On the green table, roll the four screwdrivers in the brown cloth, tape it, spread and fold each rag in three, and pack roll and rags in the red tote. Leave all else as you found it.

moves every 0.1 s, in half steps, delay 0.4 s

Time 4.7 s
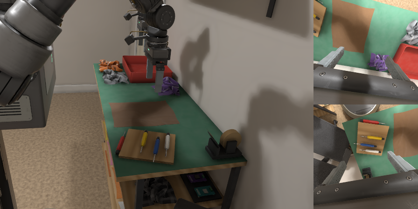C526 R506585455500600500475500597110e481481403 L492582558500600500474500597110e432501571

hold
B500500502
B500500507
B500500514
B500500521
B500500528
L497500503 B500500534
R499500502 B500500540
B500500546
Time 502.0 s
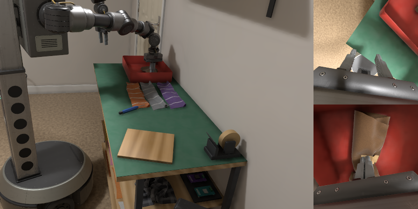C526 R505648659500600500408500460009e461564612 L422613689507600506566500425051e376511717

R496504499499500504500
hold
R497504497499500504504
R495504496499500504500
R497504497499500504503
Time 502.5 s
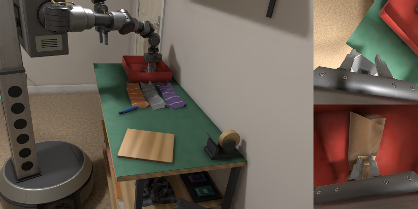C526 R504648659498600500408498460017e462563612 L422613689507600506566500425051e376511717

R497504497499500504500
R494504498499500504500e505494494
Re508490494
hold
hold
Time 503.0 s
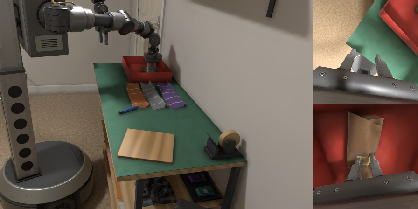C526 R503648658495600499409495460024e462563612 L422613689507600506566500425051e376511717

R500498497500500500500
R501492498501500498500
R501486498501500496500
R500482500501500496500
R500482500501500496500
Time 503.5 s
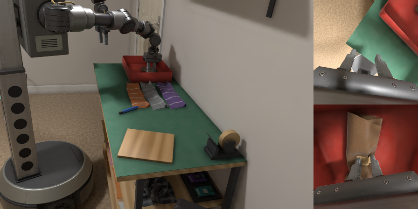C526 R503647658494600499409494460024e463562611 L422613689507600506566500425051e376511717

R500482500501500496500
R500482500502500494500
R499482502502500494500
R497480500500500494500
R497478500500500494500
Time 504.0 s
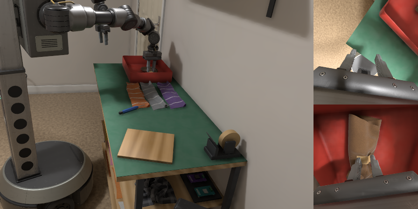C526 R503644658497600499409497460024e465557610 L422613689507600506566500425051e376511717

R497480500502500494500
R499482502502500494500
R500488500
hold
hold
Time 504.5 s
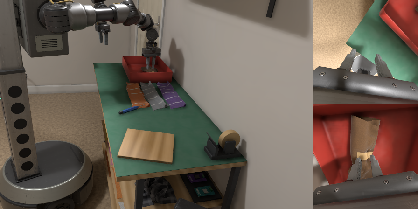C526 R502639658503600501409503460024e468550607 L422613689507600506566500425051e376511717

hold
R495482496500488497507
R491462492500476494513
R489452491499470492500
R489452488499468492507
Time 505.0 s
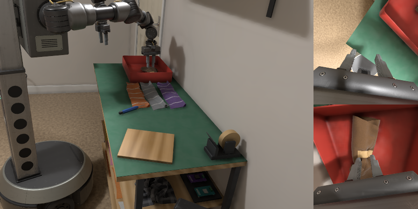C526 R502637659505600501409505460024e470547605 L422613689507600506566500425051e376511717

R489454491499468492500
R491456492498470493500
R494474495498482496500
R498490496
hold
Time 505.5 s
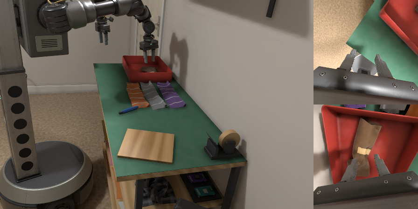C526 R500627656511599503421510440044e473537600 L422613689507600506566500425051e376511717

hold
B500500497
B500500485
B500500468
L503500497 B500500452
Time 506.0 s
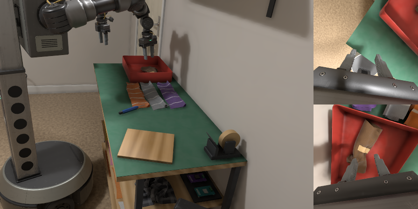C526 R499622656514599503428512431044e474531597 L422613689507600506566500425051e376511717

R505502494 L505500494 B500500441
R502500494 B500500434
B500500432
B500500434
B500500441
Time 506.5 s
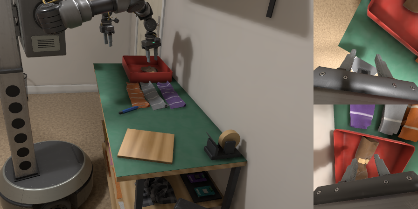C526 R506622639514599502421512439044e475531587 L433614681508600505558500418051e387511714

B500500451
B500500464
B500500480
R499500504 L497498503
R499500507 L498500506
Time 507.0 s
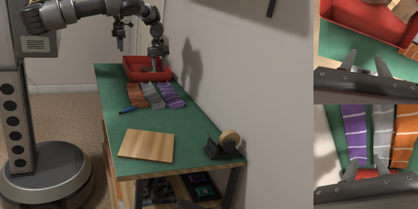C526 R515622600514599499409512460044e472531556 L455614658508600503536500407051e419512701

L499500504
hold
hold
R507502482498486499500 L519502487501500498500
R516502469497470497500 L535506480501502496497
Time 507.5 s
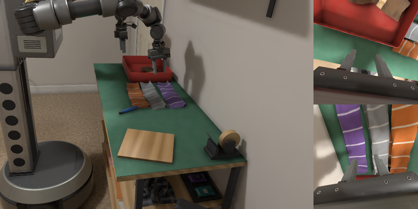C526 R516622592514599498407512465044e470531548 L458613653509600503531500405051e427511696

R521502463494464498500 L543508474502502494500
R519502461494466498500e507502470 L544508472502502494500
R518502463495466496500e511510462 L543508474501502493500
R518504463495464496500e509508461 L542506475502502491500
R521504463494464498500e506504468 L543506474502502491500
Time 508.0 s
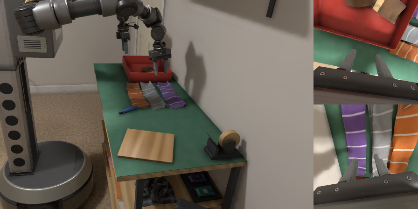C526 R517622589515599498412512455044e470531546 L462614651510599503531500405051e429512694

R519502461494464498500e506504468 L543506474502502494500
R519502461497466497500e507506464 L543508474502502494500
R521502463497466497500e505506463 L543508474501502493500
R519502461494464498500e503504466 L543506474501502493500
R518502463494464498500 L545506475501502493497
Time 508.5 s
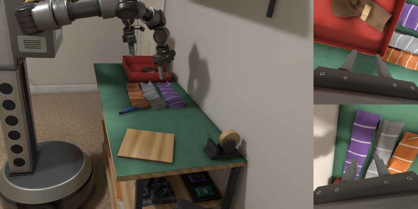C526 R523623579518598498431511428044e472532537 L474616644516599505529500404048e435515685

R520502464495466496500 L543506474501502493500
R520502464495466496500e501504464 L543506474502500494500
R518502463495466496500e503508466 L542506475502500494500
R519504461494464498500e502510467 L543508474501502493500
R520504464494464498500e500510469 L543506474502502491500
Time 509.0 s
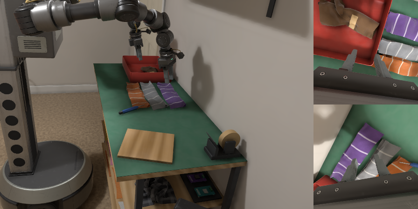C526 R528624568520598501461508408044e473533528 L487618636522597506527500404045e439518675

R520504464494466498500e500512469 L542506475504502493500
R518502463495466496500e500508469 L543506474502502494500
R519502461495464496500e499506470 L543506474501502493500
R518502463495464496500e499504476 L543506474501502493500
R517502467494468498500e498508477 L541506477501502493500
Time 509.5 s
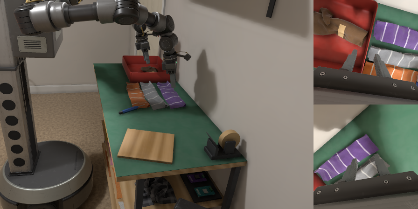C526 R534625559522597503493505400044e474535520 L498620629528596508526500404045e443522665

R511500481498480499500 L524504487
hold
hold
hold
hold
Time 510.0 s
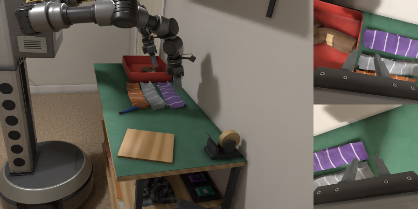C526 R539626549524597506523500403044e474536513 L509622623533594508524500403045e446527655

R502532513501500508500 L507508498499500502500
R508562525500500518500 L513516498497500503500
R510574529500498521500 L517520499498502506500
R510568529500498518500e502588603 L516520500496502507497
R504560519501500511500e495586587 L511518499496500505500e507530495
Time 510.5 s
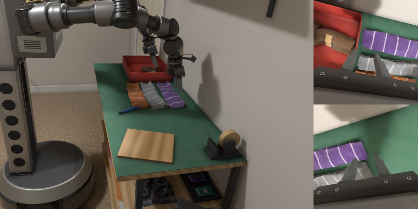C526 R539626549524597507525501403044e474537512 L509622623533594508524500403045e446528654

R501554511500500506500e490574568 L513516498496500505500e507534498
R502546504e491552539 L514518499496500505500e505534494
R502540504500500500500e492538522 L515518497496500505500e503532490
R502530501 L514520499496500505500e506532484
R501520498 L513520498496500505500e504532483
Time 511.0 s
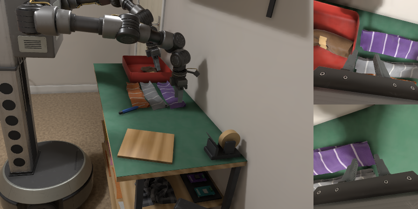C526 R540644556508599508525505403044e475556534 L513627622528596505524498403042e448534652

R500512500 L513520498498502506500e504536480
R500504500500500500496 L514518499498502506500
L510512498497500503500
R500502503 L504506498
R499502504503500500496
